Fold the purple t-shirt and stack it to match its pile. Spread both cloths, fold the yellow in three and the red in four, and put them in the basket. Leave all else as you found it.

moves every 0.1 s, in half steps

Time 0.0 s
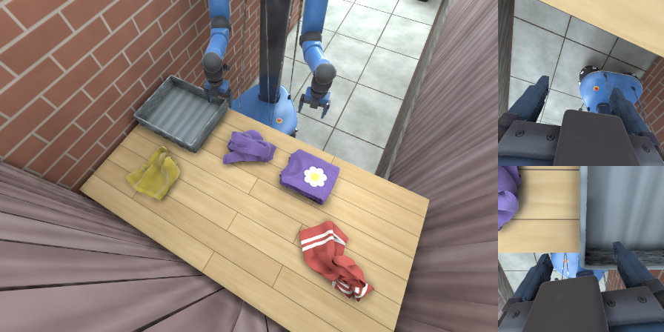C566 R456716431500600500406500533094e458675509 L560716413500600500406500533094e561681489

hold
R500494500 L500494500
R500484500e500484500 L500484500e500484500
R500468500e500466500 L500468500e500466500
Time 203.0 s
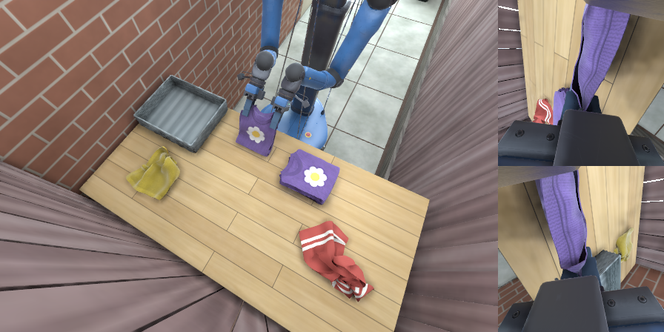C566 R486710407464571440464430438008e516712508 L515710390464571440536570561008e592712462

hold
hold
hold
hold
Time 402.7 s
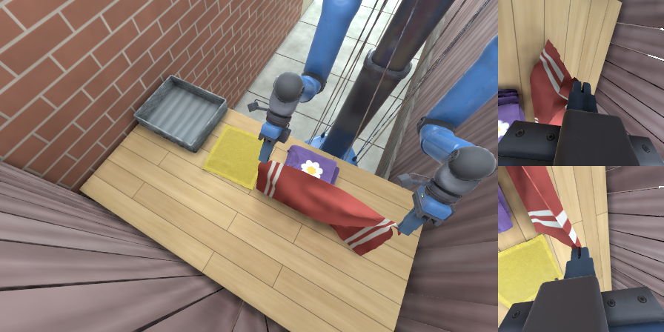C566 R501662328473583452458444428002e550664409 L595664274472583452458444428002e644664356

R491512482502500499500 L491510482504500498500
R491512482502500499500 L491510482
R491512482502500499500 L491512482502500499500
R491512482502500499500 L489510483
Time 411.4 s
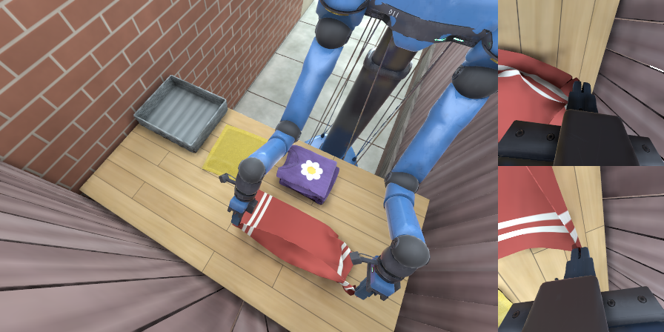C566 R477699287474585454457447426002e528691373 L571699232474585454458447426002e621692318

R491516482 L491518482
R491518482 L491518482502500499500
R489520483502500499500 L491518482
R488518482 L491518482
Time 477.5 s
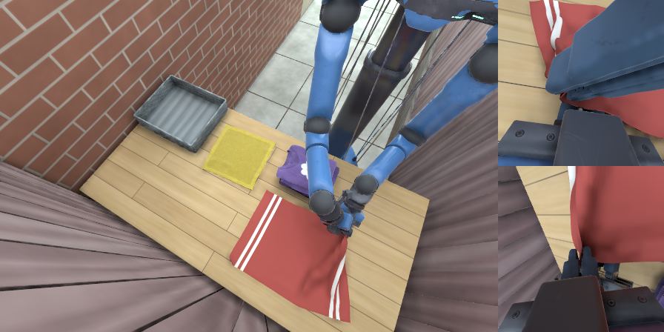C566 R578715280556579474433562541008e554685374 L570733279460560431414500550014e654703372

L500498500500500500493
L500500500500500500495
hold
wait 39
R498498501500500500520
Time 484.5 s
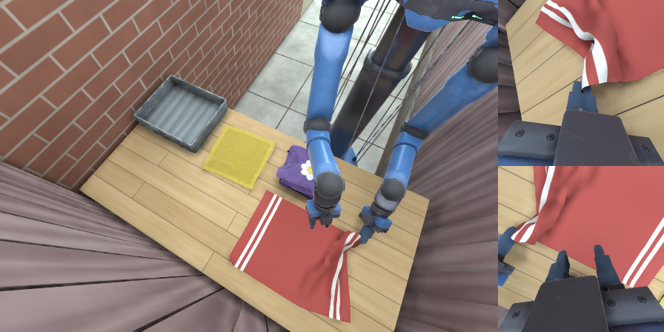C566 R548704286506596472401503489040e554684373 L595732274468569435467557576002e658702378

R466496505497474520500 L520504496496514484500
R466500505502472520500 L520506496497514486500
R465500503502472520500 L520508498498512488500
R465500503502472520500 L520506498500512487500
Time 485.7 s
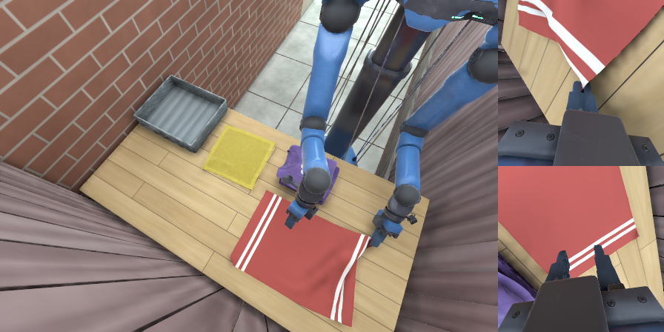C566 R527704288482594471432467435040e551685375 L607736272471574440507565576002e657702380

hold
hold
L500500500
hold
L500500500499498498500
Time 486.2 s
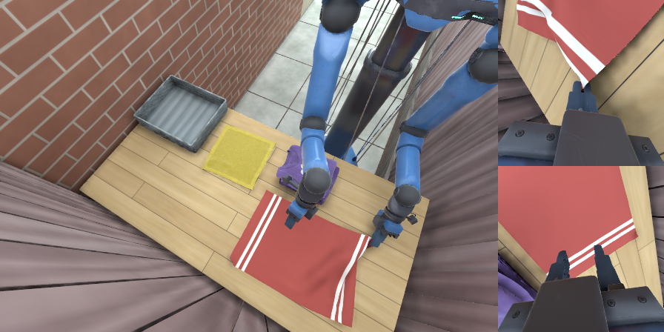C566 R527704288482594471432467435040e551685375 L607736272472575440507564576002e657702379

L504500500498490496500
L506502499497482495500
L508504498496480493500
L508502498495480491500
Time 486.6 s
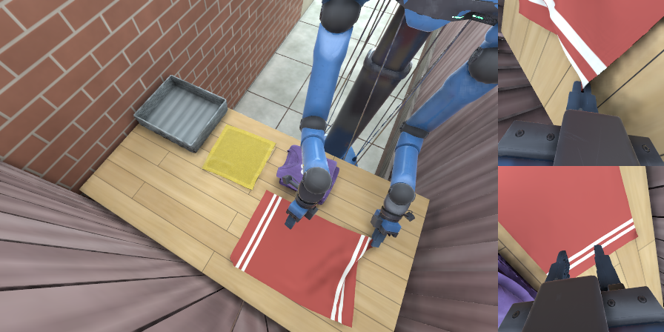C566 R527704288482594471432467435040e551685375 L608737271481574436501566575002e657702379

L507502501495478491500
L507502501496478493500
L509502500496478493500
L509502500495478491500
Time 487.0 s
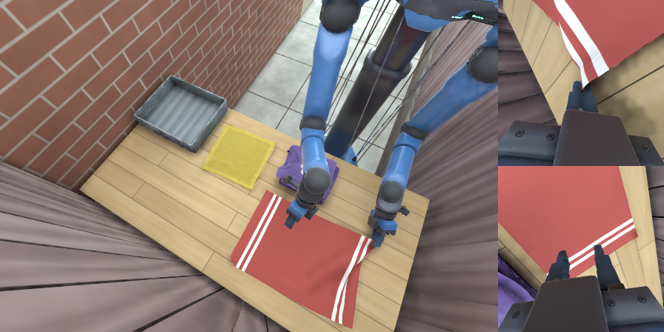C566 R527704288482594471432467435040e551685375 L610737271497573432493568573002e657702377

L506502499495480491500
L507502501496482493500
L504500500498488496500
hold
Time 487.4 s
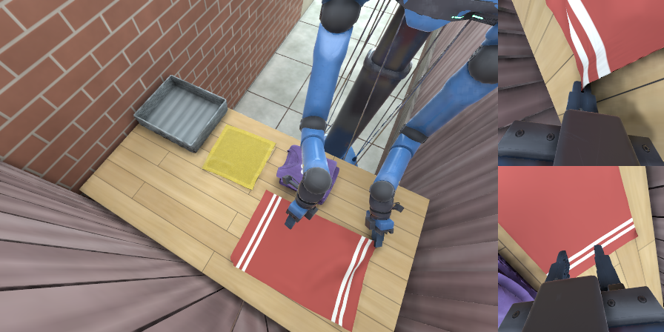C566 R527704288482594471432467435040e551685375 L611738271509571430487571570002e656702375

hold
L501500502
hold
hold
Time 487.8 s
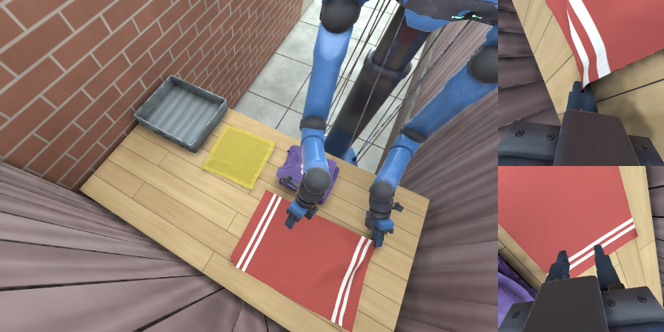C566 R527704288482594471432467435040e551685375 L611738271510571430487571570002e656702375

L501500502
L501502502
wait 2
L500498500500500500512
hold
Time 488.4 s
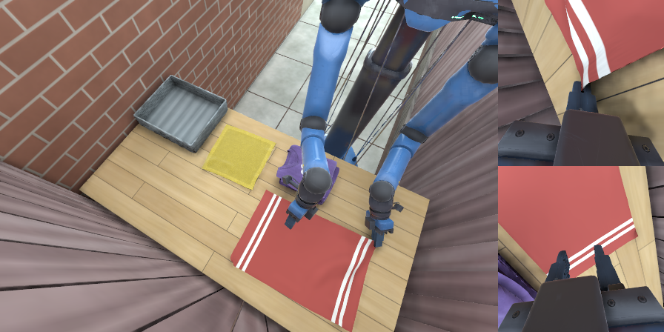C566 R527704288482594471432467435040e551685375 L611738272509571430487571570002e656702375

hold
hold
hold
hold
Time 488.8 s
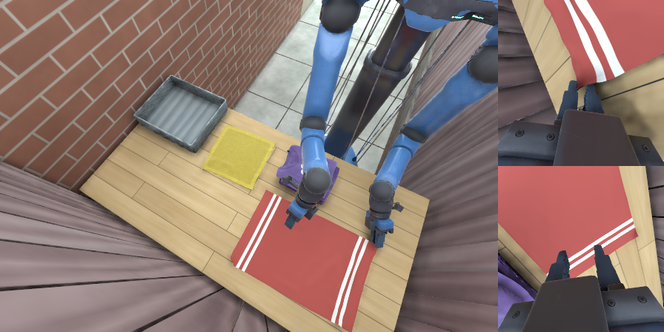C566 R527704288482594471432467435040e551685375 L611738272509571430487571570014e656702375

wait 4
L501500502500500500503
L507498505
L520496512
L527494517
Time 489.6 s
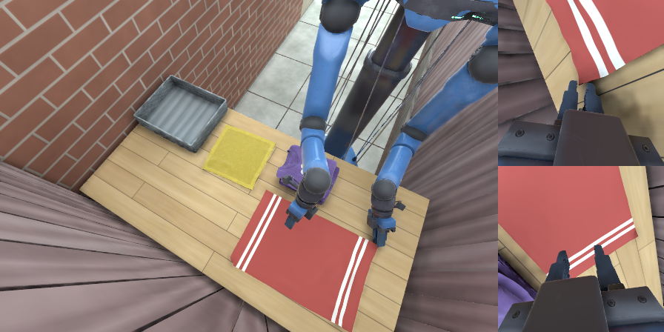C566 R527704288482594471432467435040e551685375 L613738273509571430487571570014e657702377

L528494519500500500516
L520476512506504506500
L507448501514512513500
L498428492518516517500
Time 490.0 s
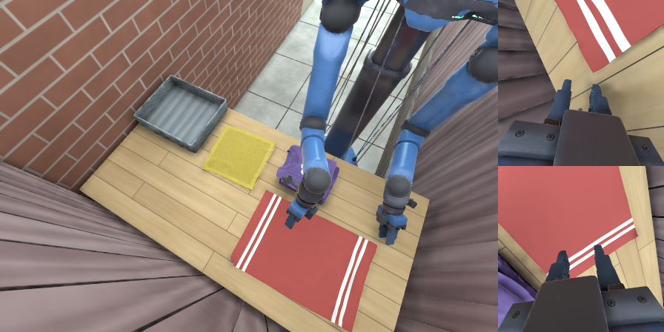C566 R527703289482594471432467435040e551685375 L618730275501576435487565575030e659702380

L494424489521518518510
L481428485519520515500
L457436475516520509500
L444444469514520506500
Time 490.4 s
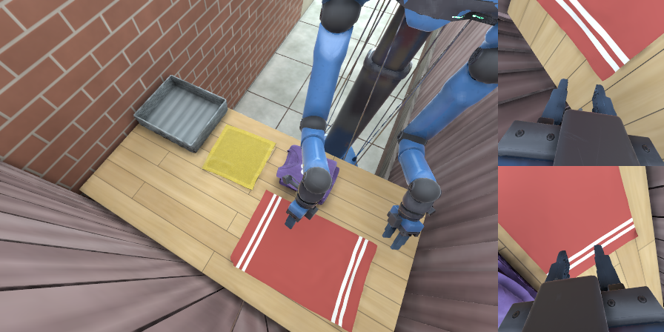C566 R527703289482594471432467435040e551685375 L611714271484583447493553585040e652702368

L441444466514520504500
L442444468514518501500
L443444470515518503500
L444442469514520504500
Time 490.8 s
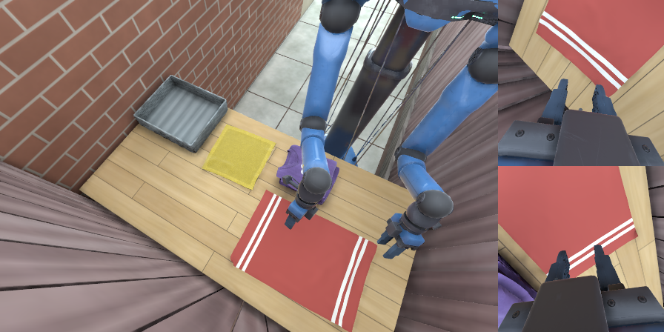C566 R527704288482594471432467435040e551685375 L598702264475588459505543590040e642698348

L444442469514520504500
L458458477509514504500
L483480489504506503500
L497496499
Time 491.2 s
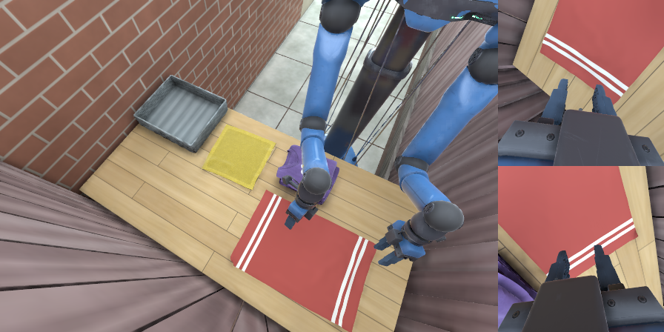C566 R527704288482594471432467435040e551686375 L591695259471590467512538592040e636693335

hold
hold
R500494500 L500494500
R500482500e500484500 L500484500e500484500
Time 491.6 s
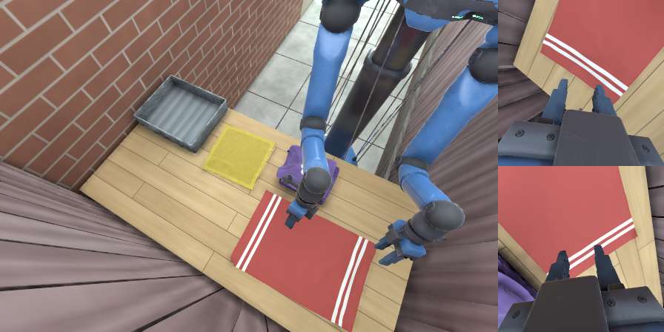C566 R527703288482594471432467435040e551685375 L591694260470590467512538592040e636692335

R500468500e500466500 L500468500e501466502
R501456502e500456500 L501456502e500456500
R501446502e500454496 L501446502e497454495
R501448502e500456496 L501448502e497456495
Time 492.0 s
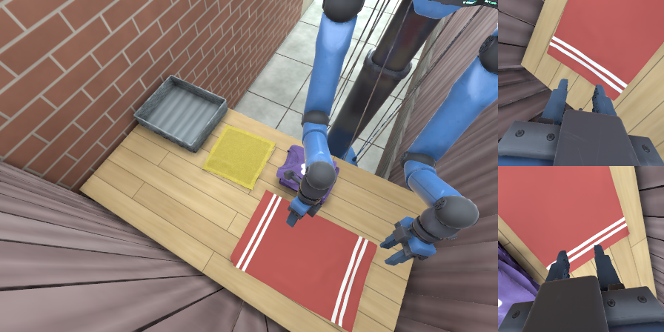C566 R527692288482594470432467435040e551677375 L591684260470589466512538592040e635684335

R500458500e499458498 L500458500e499458498
R500462500e500460500 L500462500e500460500
R500462500e500460500 L500462500e501460502
R500460500e500460500 L500460500e501460502
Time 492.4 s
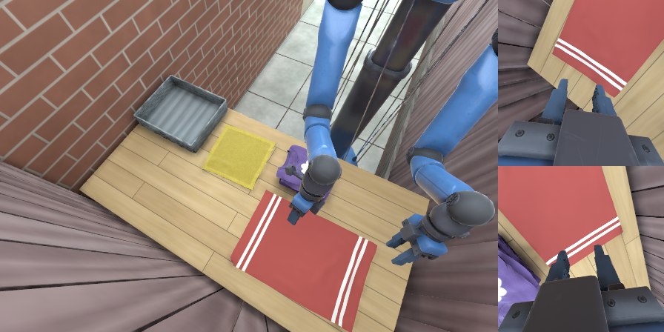C566 R527683288482594471432467435040e551668375 L591675260470589467512538592040e635675334

R501460502e500460500 L501460502e500460500
R501464502e501462502 L501464502e501462502
R500478500e500468504 L500478500e504468507
hold
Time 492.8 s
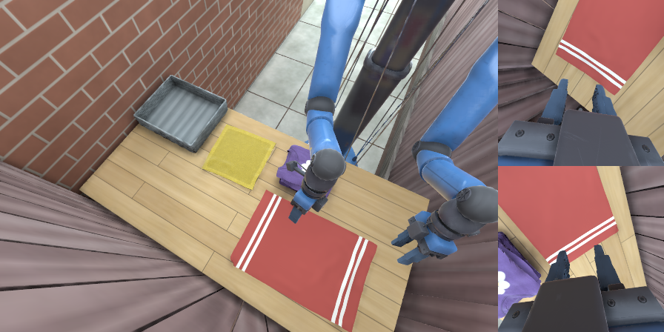C566 R527677288482594471432467435040e551659375 L591669260470590467512538592040e636667335

hold
hold
L500496500
hold
B500499500
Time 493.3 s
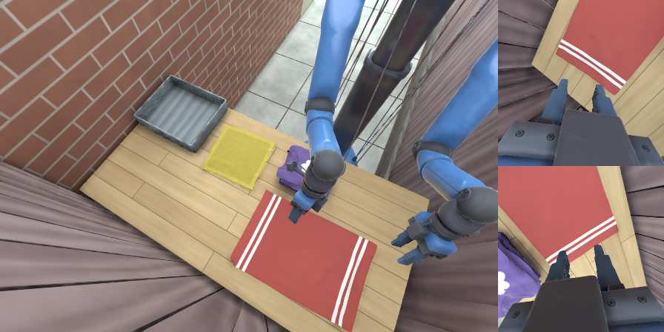C566 R527677288482594471432467435040e551659375 L591669260470590467512538592040e636666335

B500494500
B499486500
B499477500
B499469500
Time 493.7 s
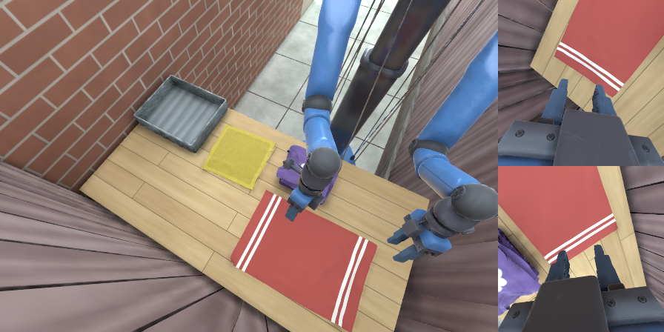C566 R523677291482594471432467435040e546659378 L588669262470589467512538592040e631666338

B499461500
B498455501
B498450501
R499498503 B497446501
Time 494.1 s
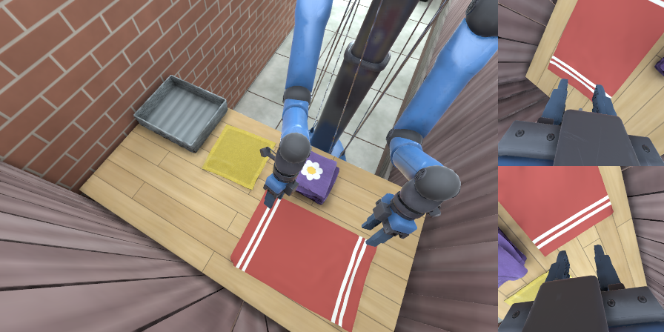C566 R506677302482594471432467435040e530659388 L571669273470589467512538592040e615666349

B497442500
B497440500
B498439501
B498438501
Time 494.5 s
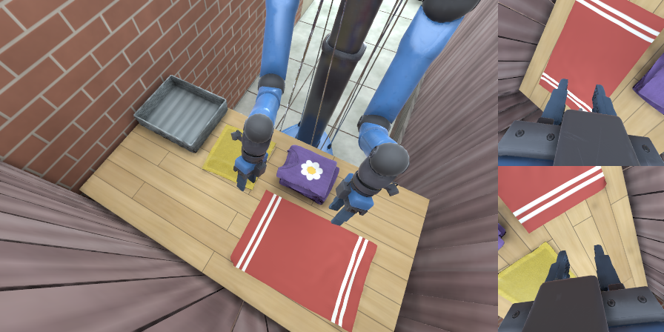C566 R484677316482594471432467434040e508659403 L549669288470589466512538592040e593666363

B498439500
B497441500
B498445501
B498449501
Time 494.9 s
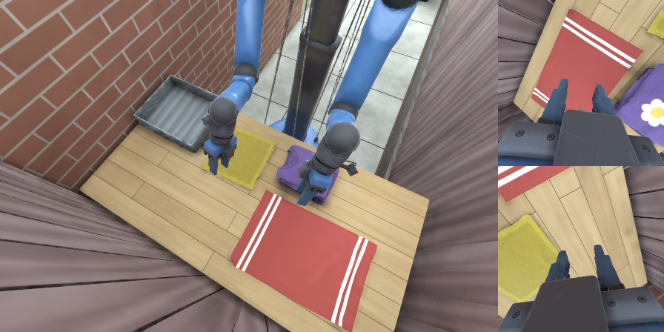C566 R462677330483594470432467434040e486659417 L526669302471590466512538592040e571666377

B498454500
B498460500
B499467500
B499475501
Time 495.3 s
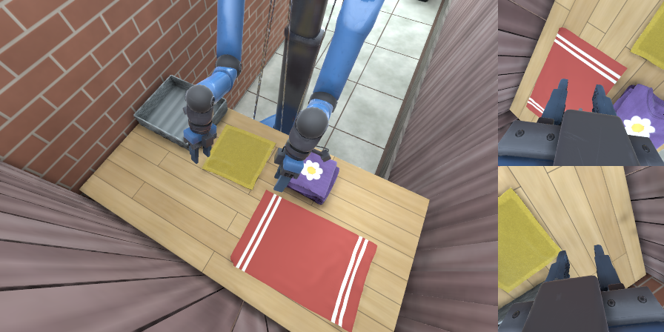C566 R446677340483594470432467434040e471659427 L511669312471589466512538592040e556666387

B499483500
B499491500
hold
hold
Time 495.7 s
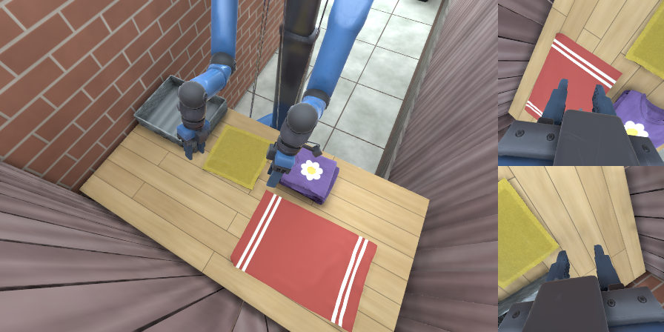C566 R443677343483594470432467434040e467659429 L507669314471590466512538592040e552666390

hold
hold
hold
hold
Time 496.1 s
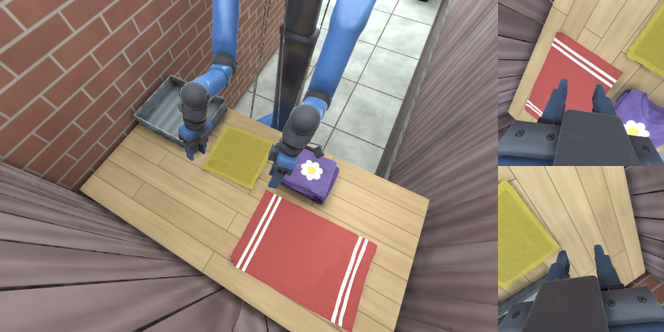C566 R443677342482594471432467434040e467659429 L508669314471589466512538592040e552666390

R502506517497514495500 L499508514504486503500
R509514529495526491500 L503518526508474507500
R510516535495530491500 L503520530509470509500
R509514534495532491500 L501520531507470508500
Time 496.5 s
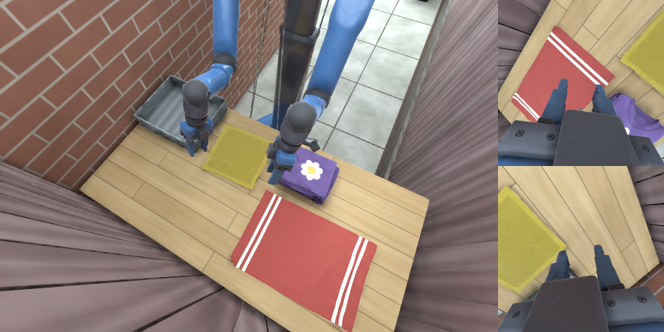C566 R444680347483594471421469447040e468662434 L508672318472590466495534594040e553668394

R509516534494532489500 L501522531508470507500
R507518535494530489500 L501520531509470509500
R506516533494530489500 L499520532509470509500
R506516533494532489500 L500522530508468507500
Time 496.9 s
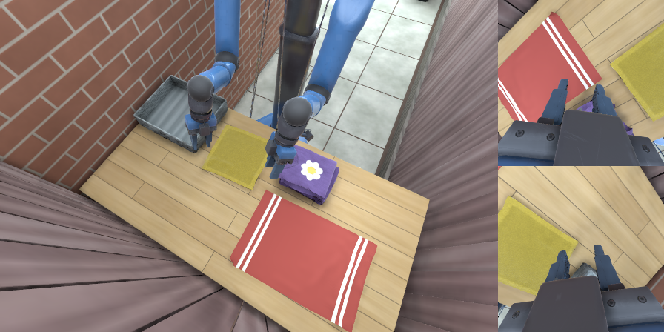C566 R446683355483594470409474468040e469666441 L508677325475590466472527592040e555671401

R509516534495532491500 L500522530508468507500
R509516534495530491500 L501522531509470509500
R509516534494530489500 L501520531509470509500
R507516535494530489500 L501520531508470507500
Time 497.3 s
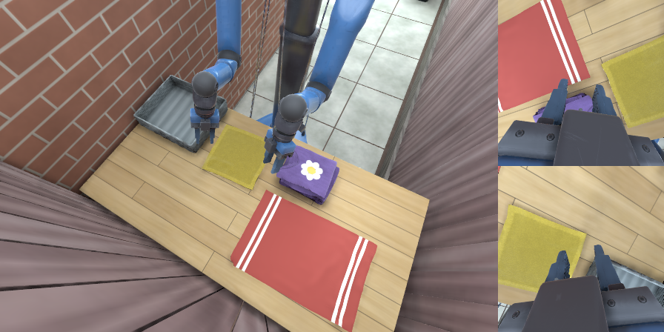C566 R448687362483594471402480492040e471670449 L508682332477591466449519584040e557673407

R507516535494530489500 L501520531508470507500
R507516535494532489500 L499520532509470509500
R508516532495532491500 L501522531509470509500
R508518532495530491500 L500522530508470507500
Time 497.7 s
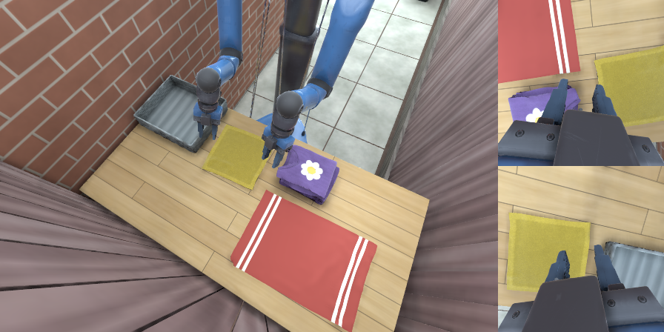C566 R450690369483594470402487514040e472673457 L508686338480592467432511573040e560675413

R509518534494530489500 L500522530508470507500
R507516535494530489500 L500520530509470509500
R507514535495530491500 L499520532509470509500
R507516535495532491500 L499520532508470507500
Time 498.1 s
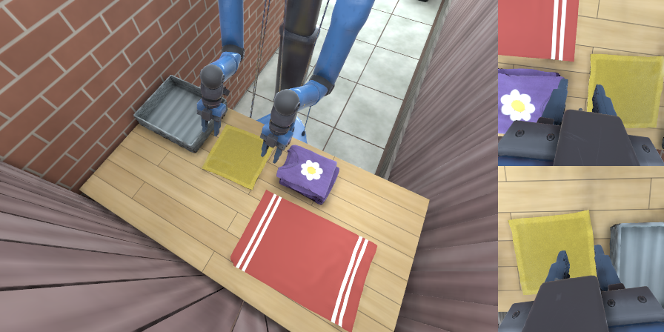C566 R452694377483594470408496539040e474675465 L508691345482593469415501553040e562675418

R509518534494532489500 L501522531508470507500
R508516532494530489500 L501520531507470510500
R507516530497530490500 L503520530508468507500
R507516526500532491500 L504520529510468506500
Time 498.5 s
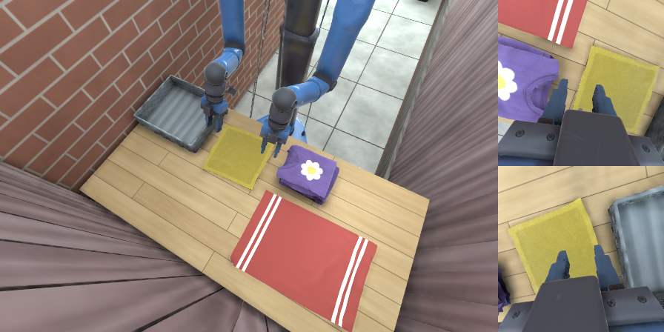C566 R453698383483594471418503558040e475676473 L508695352483594470406494534040e566676423

R507518526500532491500 L504520529510468506500
R507516526500530491500 L504518529507468505500
R507516526501530490500 L504520529509468504500
R506516524501530490500 L504520532510468506500
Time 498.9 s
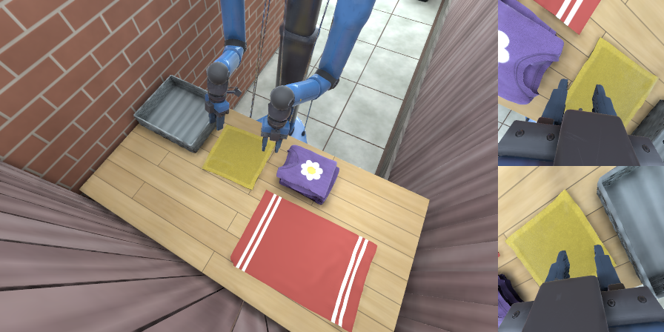C566 R455702390483595475438509578040e476676477 L510700359487596474401488506040e569676426

R507516526501530490500 L505520531510466506500
R507516526500532491500 L504518529509466504500
R507516526499532489500 L504518529509468504500
R507516526501530488500 L504520529507468505500
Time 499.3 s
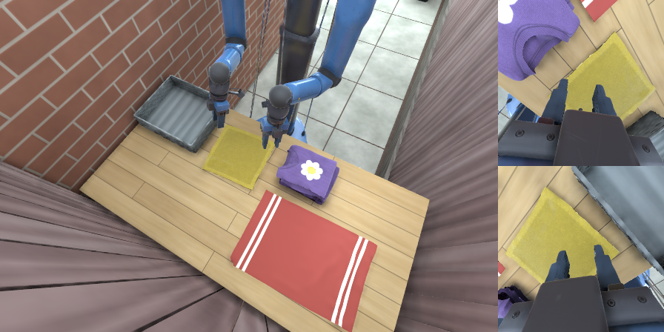C566 R457706395485597479459513590040e477676482 L511704365490597477403485480040e572676429

R507516526501530490500 L503520530507468505500
R507516526500532491500 L504520532510468506500
R509518525500532491500 L505520531510468506500
R508516523501530490500 L504518529509468504500
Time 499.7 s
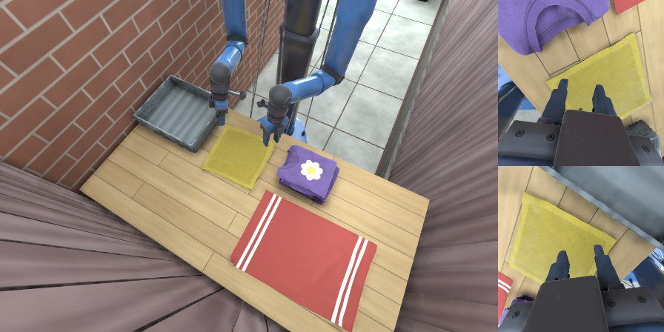C566 R458709400488598482480515597040e477676487 L512709371491598481411484458040e575676432

R507516526501530490500 L503518530509466504500
R507518526500530491500 L503520530510468506500
R506526524501528493500 L507526530509470504500
R506532524503526494500 L511532528507472501500
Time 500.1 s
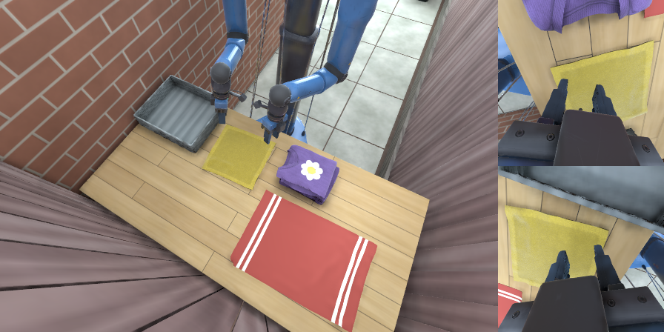C566 R460714406491599485506515599040e478676491 L513714379492599486426485434040e579675434

R508536523505526493500 L511536528506474499500
R508536523505526493500 L511538528507474501500
R506536524503526494500 L510536527507472501500
R506536524503526494500 L508536527509472500500
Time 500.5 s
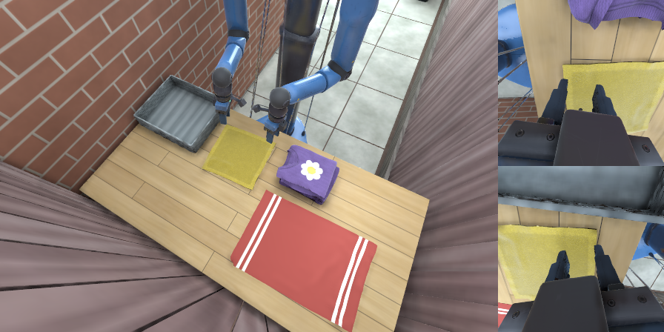C566 R461722411494599490527511596040e479675495 L515722385495599490442489420040e583675436

R506536524504526495500 L509536529509474500500
R507532521504524495500 L510534527506476499500
R505520513503514496500 L506520515503484501500
L503506505
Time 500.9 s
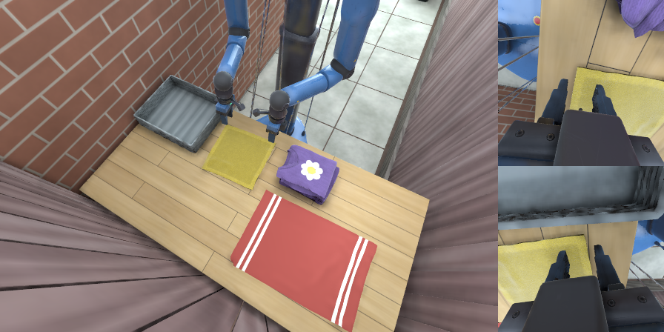C566 R463729416496600494542507590040e480675498 L517729390496600494456493410040e586674438

hold
hold
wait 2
R502500499 L499498498
hold
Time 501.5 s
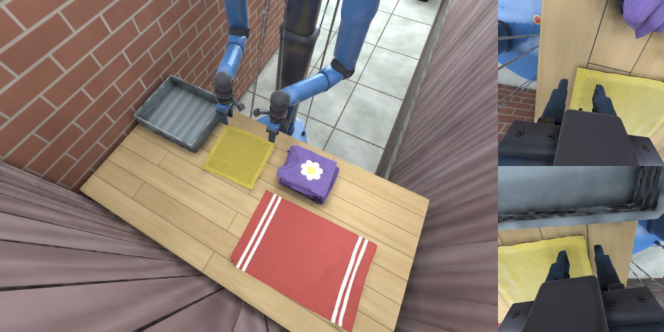C566 R463729416496600494542507590040e480675498 L517729390496600494456493410040e586674438

hold
hold
R500520496504500498496 L496520497504502498496
R501542493507500496500 L494542497507502496500
R500550491509500495500 L491550496509502495500
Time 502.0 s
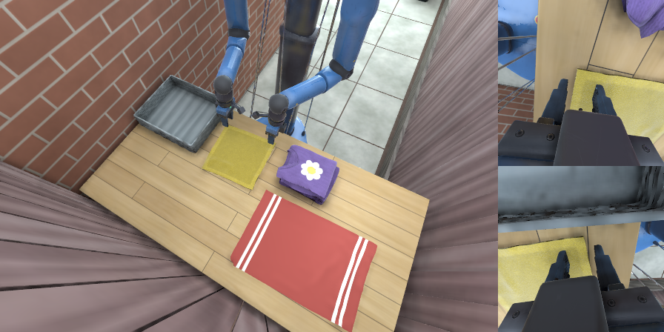C566 R463733415498600497542504591040e479675495 L516733390497600497456496411036e584675437

R500546491507500496500 L491546496508502493500
R499526494 L495528496
R499506498
R501500502 L501498502
